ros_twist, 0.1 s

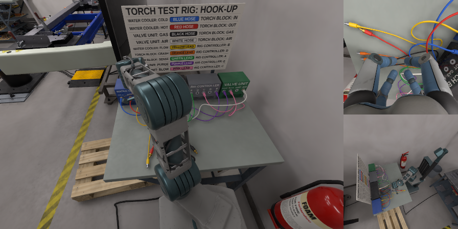R 505 191 153, 5 -18 -98, 82 -56 14, 34, tips 0 -26 157, 26 0 157, 0 26 157, -26 0 157. Base. Head -6 49. Camera 18 156 687, 66 -7 -75, -10 -100 0

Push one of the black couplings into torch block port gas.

twist: {linear: {x: -0.140, y: -0.131, z: -0.028}, angular: {x: -0.18, y: 0.36, z: -1.27}}
gripper: {position: 0.034}
thumb: {thumb_x: 0.000, thumb_y: 0.000, thumb_z: 0.000}
index: {index_x: 0.000, index_y: 0.000, index_z: 0.000}
middle: {middle_x: 0.000, middle_y: 0.000, middle_z: 0.000}
ring: {ring_x: 0.000, ring_y: 0.000, ring_z: 0.000}
cmd_vel: {linear: {x: 0.000, y: 0.000}, angular: {z: 0.00}}
head: {pan: 0.00, tilt: 0.00}
